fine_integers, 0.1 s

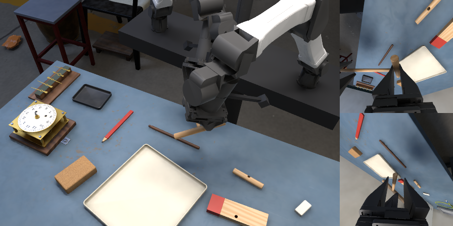R 377 28 141, 63 16 -76, -61 71 -35, 40. L 476 135 148, 12 -29 -95, 75 65 -11, 15. Camera 974 328 789, -56 -35 -75, -53 85 0
37667,2813,14059,-9724,22399,-1433,4000,47585,13533,14763,11770,26453,-3263,1469

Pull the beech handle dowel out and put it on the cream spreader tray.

37788,2840,13803,-9724,22399,-1433,4022,47577,13535,14753,11784,26436,-3259,469
